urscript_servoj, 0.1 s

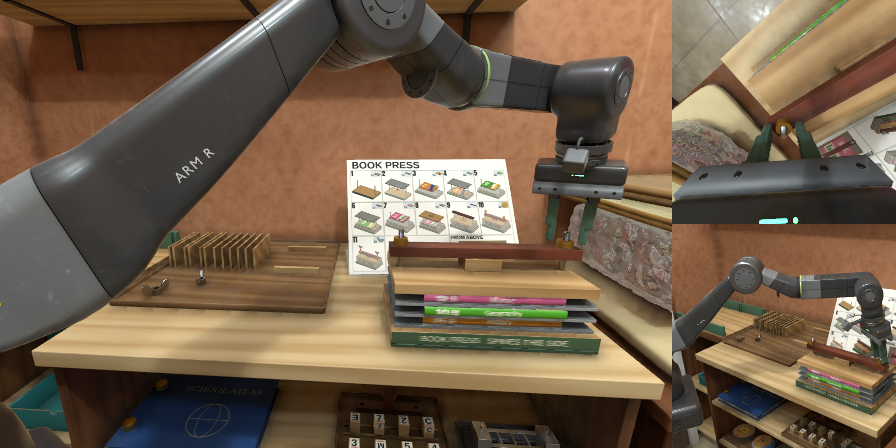R joints 26 62 28 5 80 -24, 724 -370 966, 20 0 -98, 4 100 0, 34. Torso joints 412. Base. Camera 73 -326 1118, 83 51 -24, 52 -85 0
servoj([0.4458, 1.0785, 0.4846, 0.0817, 1.3949, -0.4112])
rq_move(177)
set_torso([0.412])
set_base([0.000, 0.000, 0.0000])

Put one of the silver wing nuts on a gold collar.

servoj([0.4345, 1.0430, 0.4599, 0.0741, 1.4544, -0.4130])
rq_move(170)
set_base([0.000, 0.000, -0.0001])
